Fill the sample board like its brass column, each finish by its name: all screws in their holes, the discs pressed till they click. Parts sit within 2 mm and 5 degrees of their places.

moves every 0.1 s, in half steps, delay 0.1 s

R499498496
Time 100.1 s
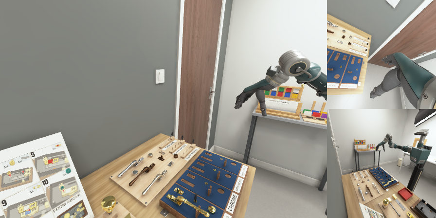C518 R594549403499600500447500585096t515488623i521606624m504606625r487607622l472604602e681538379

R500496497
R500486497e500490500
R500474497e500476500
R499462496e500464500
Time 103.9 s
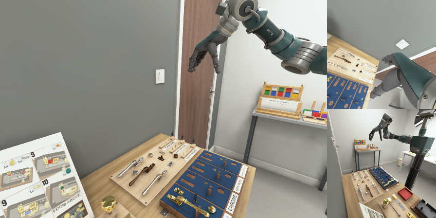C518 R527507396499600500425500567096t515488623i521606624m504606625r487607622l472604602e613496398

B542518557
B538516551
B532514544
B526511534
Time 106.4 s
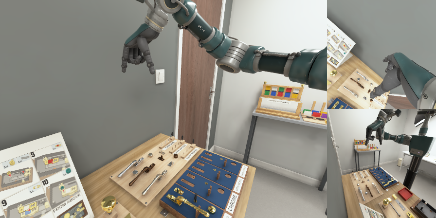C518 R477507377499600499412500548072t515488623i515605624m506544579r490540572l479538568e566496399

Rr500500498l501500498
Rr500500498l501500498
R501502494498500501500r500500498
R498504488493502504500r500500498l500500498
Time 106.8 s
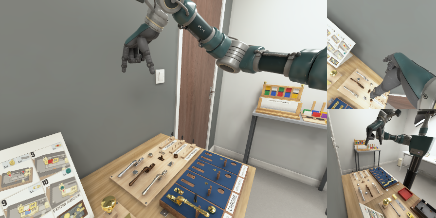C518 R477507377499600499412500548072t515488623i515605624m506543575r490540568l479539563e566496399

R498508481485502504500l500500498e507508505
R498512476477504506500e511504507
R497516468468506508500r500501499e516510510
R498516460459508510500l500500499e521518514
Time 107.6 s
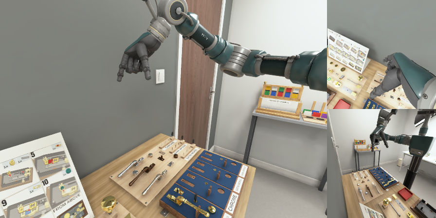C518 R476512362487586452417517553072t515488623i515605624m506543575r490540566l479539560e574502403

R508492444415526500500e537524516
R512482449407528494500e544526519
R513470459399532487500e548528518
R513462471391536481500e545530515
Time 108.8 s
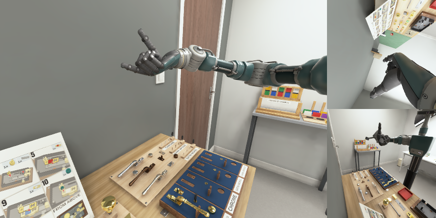C518 R478493371417446486467567433072t515488623i515605624m506543575r490540566l479539560e606514411

R526568611364546456500
R538586606366548460500
R549602597370550461500
R561612584376554465500e557496494
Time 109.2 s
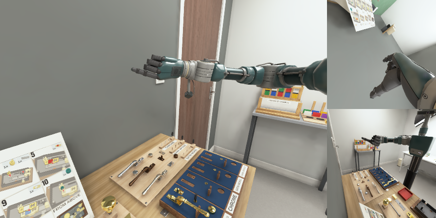C518 R484511397414495551449496414072t515488623i515605624m506543575r490540566l479539560e619516410

R573618570383558467500e553494493
R583620554391560471500e552494491
R590618537400562473500e546490490
R596608525412562474500
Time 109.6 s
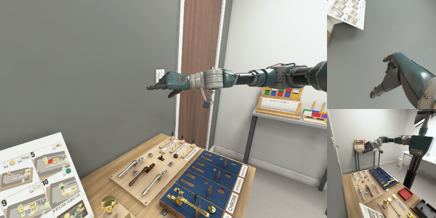C518 R501539411445561557417456466072t515488623i515605624m506543575r490540566l479539560e630514408

R597598514421562476500
R595588502433560478500
R590576493441556478500
R585562490449552479500
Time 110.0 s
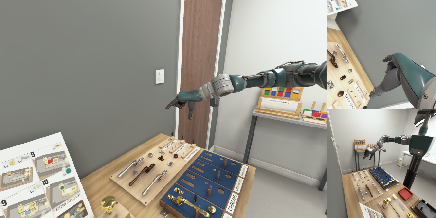C518 R523561413477593530409469528072t515488623i515605624m506543575r490540566l479539560e637512406

R575550488459546482500
R564540486469538484500
R553530485476530486500
R541520487483524488500
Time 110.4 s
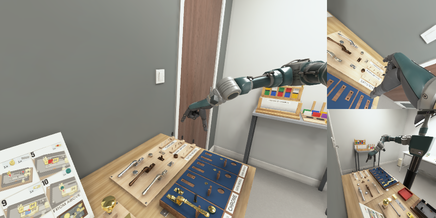C518 R538572410495600507421492561072t515488623i515605624m506543575r490540566l479539560e641510405

R526512491491516492500
R513506494496508495500
hold
hold
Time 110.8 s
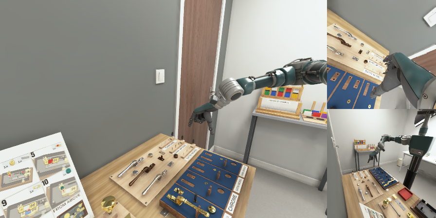C518 R543575409500600500428500569072t515488623i515605624m506543575r490540566l479539560e642509405

hold
hold
hold
R501496494
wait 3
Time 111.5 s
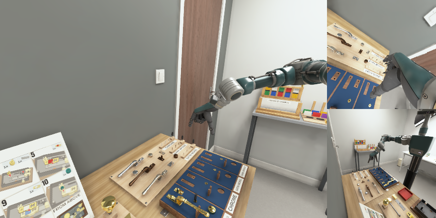C518 R543574408500600500428500569072t515488623i515605624m506543575r490540566l479539560e642509405

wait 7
R502500512t500503501i500492502
R501500530t500508502i500486502
R501498548t500511501i500484501
R501498561t500512501i500488500
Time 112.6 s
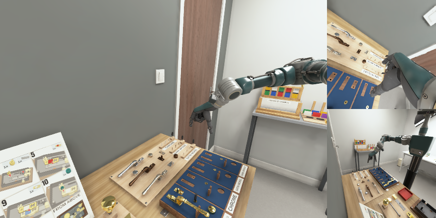C518 R543574414500600500428500569057t515495625i515592626m506543575r490540566l479539560e643509404

R502500576t500510500i500490500
R503508586t500510500i500488500
R503530583t500510500i500488500
R503556573t500510500i500488500
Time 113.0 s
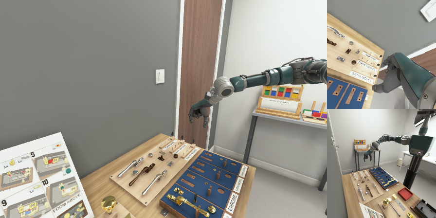C518 R544577432500600500428500569037t515508625i515577626m506543575r490540566l479539560e642509405

R502578553501500502500t500509500i500488500
R502588534t500509500i500488500
R501584517t500509500i500494500
R502574506t500511500i500496500
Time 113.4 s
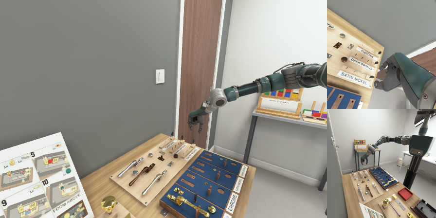C518 R544594441500600500427500569020t515519625i515564626m506543575r490540566l479539560e637515406

R500558500t500512500
R500544497500500500500t501511497i502487496m500500499r500500499l500500499
R500524497t500502499i500499499r500500501l501500500
Rt500505499i500496499r501500500e494498502
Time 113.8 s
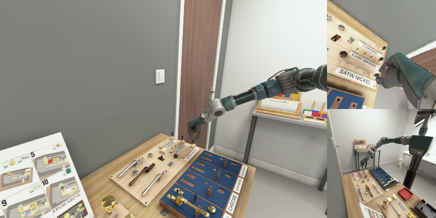C518 R544604442500600500427500569003t516532623i516556624m506543574r490540566l479539559e634519406

Rt501516495i502488495m500500498r500500498l500501498
Rt503529488i505474487m500500497r500500497l500500497
R502498496t499497501i499505502m500500501r500500501l500500501
Rt499491503i498512504r500500502l500500502
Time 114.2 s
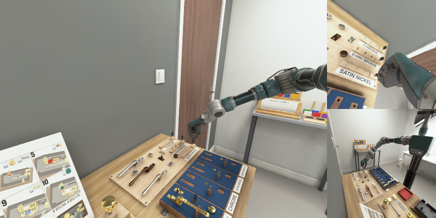C518 R544604442500600500427500569000t516540621i517551622m506543572r490540564l479539558e634518407

Rt499491503i498512504
hold
hold
R503510500
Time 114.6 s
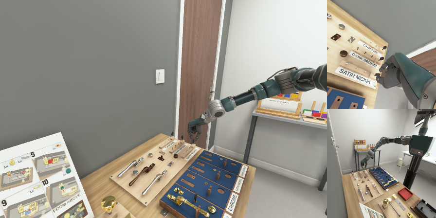C518 R544604442500600500427500569006t515532624i515562626m506544574r490540566l478539560e634518407

R503522503
R503526500
R502522499500502500500
R503512497
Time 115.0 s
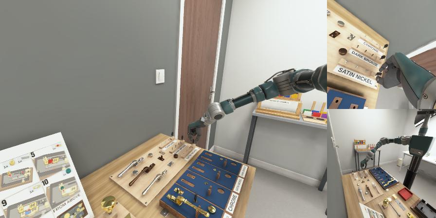C518 R544609443500600500428500569007t515531624i515562626m506544574r490540566l478539560e632520407

hold
hold
Rt500503500i500497500
Rt500505500i500495500
Rt500505500i500494500
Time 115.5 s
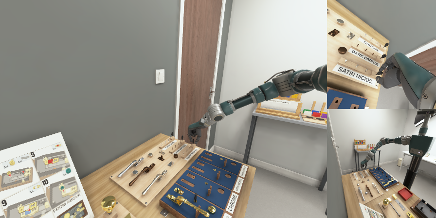C518 R545610443500600500428500569005t515533624i515561626m506543574r490540566l478539560e632521407

Rt500504500i501494500
Rt500504500i501494500
Rt500504500i501495499
Rt500501500i500497499
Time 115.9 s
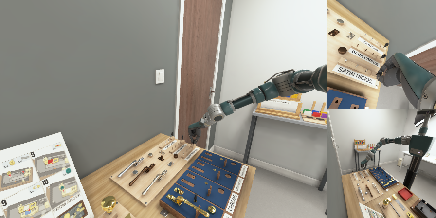C518 R545610443500600500428500569000t515537625i516555626m506543574r490540566l478539560e632521407

Rt501504498i501493498m500500499r500500499l501500499
Rt501509496i502489496m500500497r500500497l501500497
Rt501510496i502488496
Rt501510497m500500497r500500497l501500497
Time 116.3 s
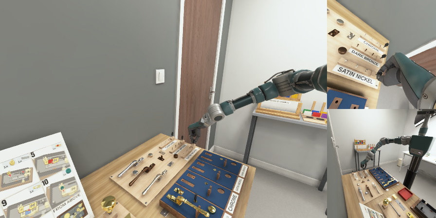C518 R544610443500600500428500569000t515538624i517553626m506544572r490540564l479539558e632521407

Rm500500497r500500497l501500498
Rm500500497r500500497l500500498
Rm500500497r500500497l500500498
hold
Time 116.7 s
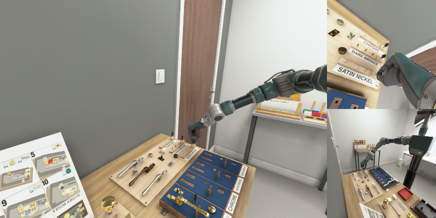C518 R544610443500600500428500569000t515538624i516553626m506544568r491540560l479539555e632521407

R500496497m500500497r500501497l500501498
R500486497
R500470497m500500497l500501498
R501452494m500501497r499501498
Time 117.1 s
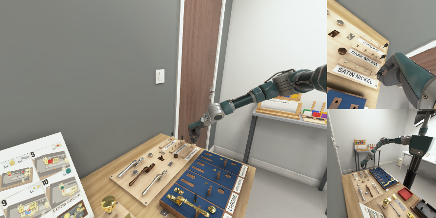C518 R544607443500600500428500569000t515538624i516553626m506544565r491541558l479540552e633519407

R501440486
R501440460
R500448433r500502499l500501499
R496468410
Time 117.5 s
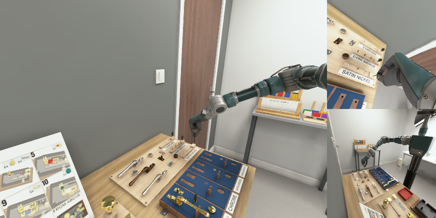C518 R544595435499600500428500570000t515538624i516553626m506545563r490542556l478541551e638514406

R497486399
R498496393
R498498393
R498500393
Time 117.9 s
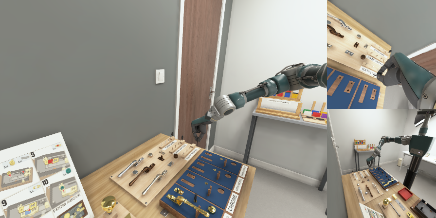C518 R544594414500600500428500570000t515538624i516553626m506545563r490543556l478542551e639515405

R498500393
R498500393
R498500393e468526505
R498500393
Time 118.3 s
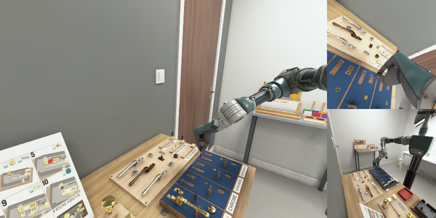C518 R543594392500600500428500570000t515538624i516553626m506545563r490543556l478542551e634520406

R497500399
R499506408
R499510423
R499522452
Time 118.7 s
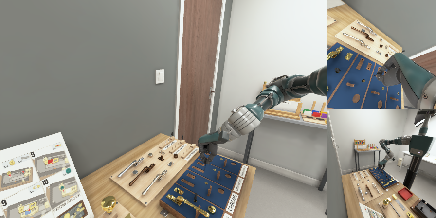C518 R542595373500600500428500570000t515538624i516553626m506545563r490543556l478542551e625530406

R501530476
R502524493
hold
R500500497
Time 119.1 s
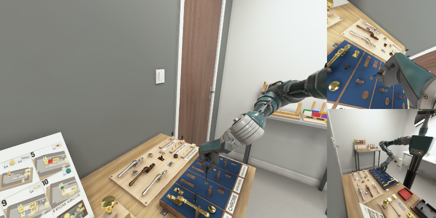C518 R542600371500600500428500570000t515538624i516553626m506545563r490543556l478542551e623533406

hold
R500500497502498499500
R505506496507498502500
R509512492512496505500
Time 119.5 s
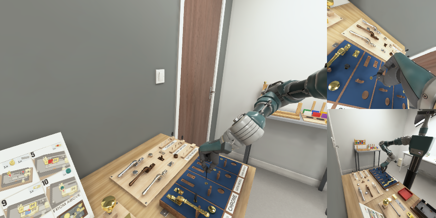C518 R543600371500600502428498569000t515538624i516553626m506545563r490543556l478542551e623534405

R508516491
R503516495
R500514497
R500512497
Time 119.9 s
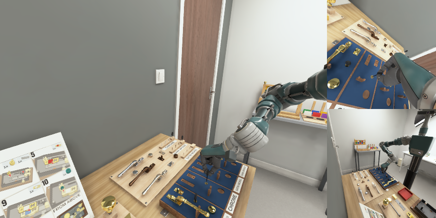C518 R543603370498600505427495568000t515538624i516553626m506545563r490543556l478542551e623536405

R502512499
R502510499
hold
hold
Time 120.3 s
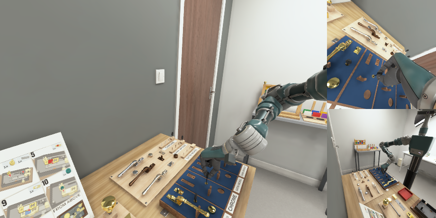C518 R544605370498600505427495568000t515538624i516553626m506545563r490543556l478542551e623537404

hold
R500502497
R500506497
hold
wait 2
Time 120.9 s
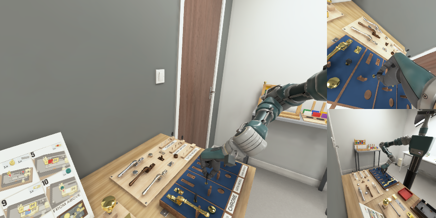C518 R543606370498600505427495568000t515538624i516553626m506545563r490543556l478542551e623537404

R500506497
R500512497e497498503
R500516497
R500516497
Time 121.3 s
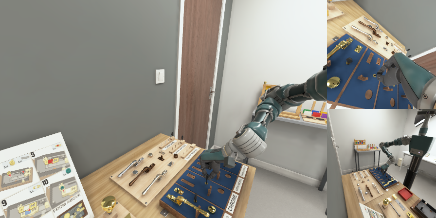C518 R543609370498600505427495568000t515538624i516553626m506545563r490543556l478542551e622537404

R502514496
R500510497
R500508497
R500506497
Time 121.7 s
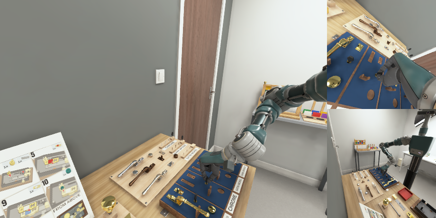C518 R543611370498600505427495568000t515538624i516553626m506545563r490543556l478542551e621539404

R500504497
hold
hold
Rt501505498i501495498
Rt501500500i500499500
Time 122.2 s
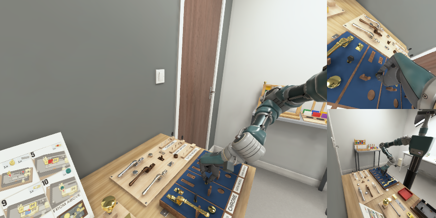C518 R543612370498600505427495568000t515538624i516553626m506545563r490543556l478542551e621539404

Rt500499500i500501500
Rt500498500i500501500
Rt500498500i500502499
Rt500498500i499504500
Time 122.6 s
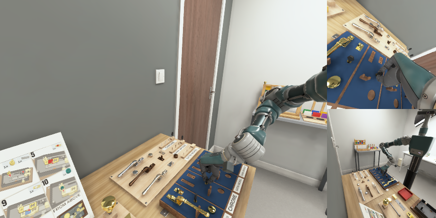C518 R543612370498600505427495568000t515535624i517552626m506545563r490543556l478542551e621539404

Rt500495500i498511499m500499504r500498504l500499503
Rt500495500i498513498m500499507
Rt500497500i499509498m500498505r500498507l501498506
Rt500501500i500502500m500500505
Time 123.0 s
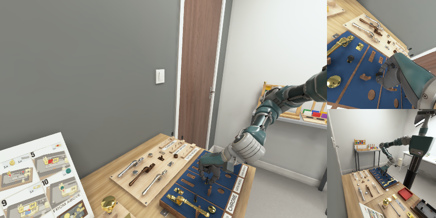C518 R543612370498600505427495568008t515530624i515563624m506543569r490541560l478540554e621539404

Rm500500505l500500503
Rm500501504r500500502l500500502
Rm500500502r500500502l500500502
Rm500500501r500500502
hold
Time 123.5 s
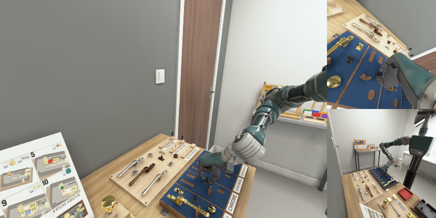C518 R543612370498600505427495568005t515532624i516562625m506543573r490541565l478539559e621539404

R502490499r500500501
R502474499
R499456506t500499500
R497444518
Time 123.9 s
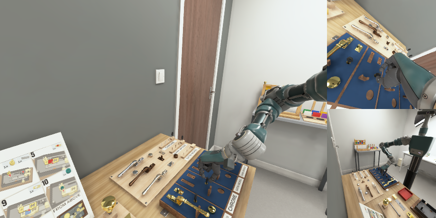C518 R543607371498600505427495568005t515532624i516562625m506543574r490541566l478539559e622537404

R491450543
R488470574499500498500
R485486598497502500500
R482494608
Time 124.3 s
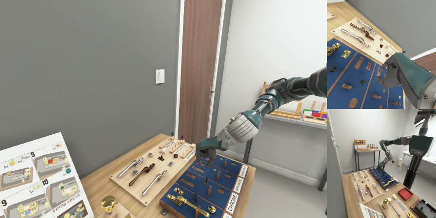C518 R541600385498600504427496568006t515531624i516562625m506543574r490541566l478539559e628527406

R482498608
R481498606499500498500
R481498606
R481498606498502501500e498480504
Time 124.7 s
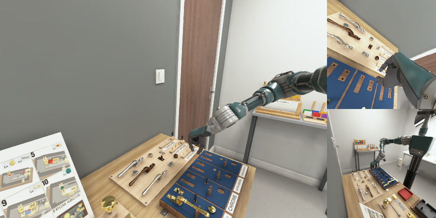C518 R537600409499600503427498568006t515531624i516562625m506543574r490541566l478539559e631522407

R484500606498502501500
R482498608
R482498608500502500500
R482496605499502498500
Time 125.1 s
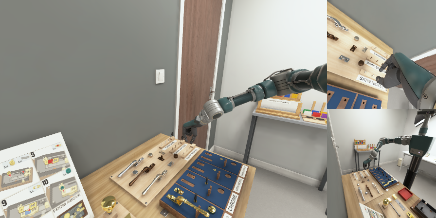C518 R533600432499600501428498569006t515531624i516562625m506543574r490541566l478539559e628520408

R485498598
R486502587
R489512566
R492522540500500500500
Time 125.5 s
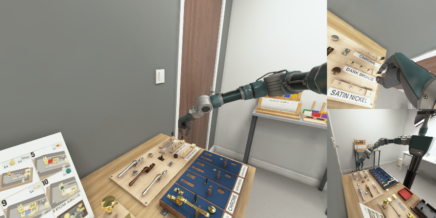C518 R530601451500600500428500570006t515531624i516562625m506543574r490541566l478539559e622523409

R498524520
hold
hold
R501498494501500502500
